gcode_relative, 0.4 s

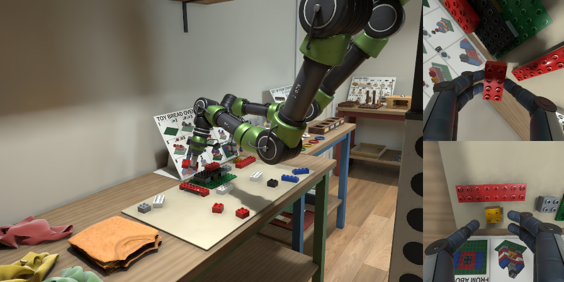R 662 -210 871, 0 1 -100, -8 100 1, 45, tips 0 -31 146, 12 30 147, -12 31 147. L 654 120 907, 55 -17 -82, -52 70 -49, 26, tips 0 23 145, 12 -20 146, -12 -21 147. Base. Camera -192 996 1317, 62 -74 -26, -77 -63 -4

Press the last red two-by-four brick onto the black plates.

T1 G91 G1 X0.0 Y0.0 Z0.0 A0.0 B0.0 C0.0 S45.0
T2 G91 G1 X1.7 Y-17.3 Z0.4 A18.0 B4.1 C-31.9 S11.7
